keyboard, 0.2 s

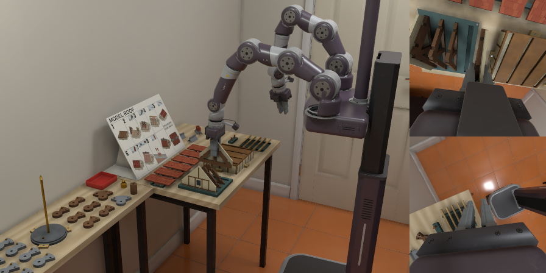R 398 759 2241, 26 94 21, 77 -7 -63, 18. L 48 832 1886, -1 100 1, 45 0 89, 16. Base. Camera 948, 0 37 93, 100 0 0

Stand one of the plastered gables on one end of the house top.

L> d18 r19 w37 x16
